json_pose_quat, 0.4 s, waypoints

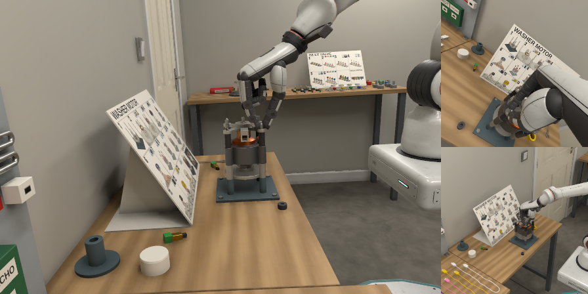R 512 41 994, 5 4 -100, 100 3 5, 0, tips 16 54 176, 23 78 178, 10 63 91, -14 60 81, -31 59 73. Base. Camera 599 871 1165, 2 -96 -27, -100 0 -6
{"arm": {"position": [0.512, 0.041, 0.994], "rotation": [0.003, 0.695, 0.718, 0.031], "gripper": 0.000, "thumb": [0.016, 0.054, 0.176], "index": [0.023, 0.078, 0.178], "middle": [0.010, 0.063, 0.091], "ring": [-0.014, 0.060, 0.081], "little": [-0.031, 0.059, 0.073]}, "base": [0.000, 0.000, 0.000]}

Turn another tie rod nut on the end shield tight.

{"arm": {"position": [0.513, 0.040, 0.995], "rotation": [0.003, 0.695, 0.718, 0.029], "thumb": [0.017, 0.053, 0.176], "index": [0.024, 0.081, 0.178], "ring": [-0.014, 0.061, 0.081]}, "base": [0.000, 0.000, 0.001]}
